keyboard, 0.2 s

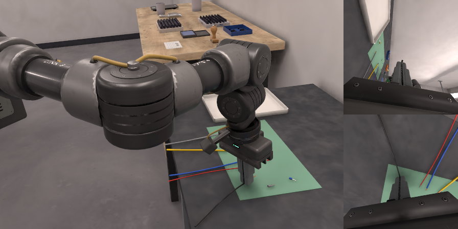R 135 466 559, 10 99 6, -59 1 81, 2. L 1 370 889, 92 0 -39, 0 -100 0, 1. Camera 494, -4 46 89, 100 8 0

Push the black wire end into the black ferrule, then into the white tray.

R> r13 w1 e1 l2 x2 L> x1
